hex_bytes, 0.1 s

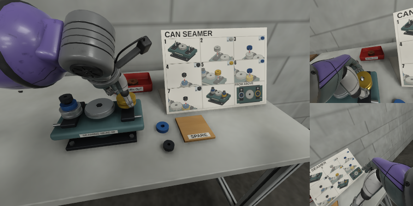R 394 116 188, -64 56 53, 66 4 75, 96, tips 15 -12 123, 21 106 124, 4 106 125, -13 107 122. L -87 226 339, 25 94 21, 55 4 -84, 48, tips 15 -14 124, 24 -77 125, 7 -77 125, -11 -43 56. Base. Camera 343, 0 59 81, 100 0 0

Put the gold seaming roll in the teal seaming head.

8008008008008008000008008008008008008008008008008008008007EE804835800800800A7A800800800800800800800800800800800800800800800
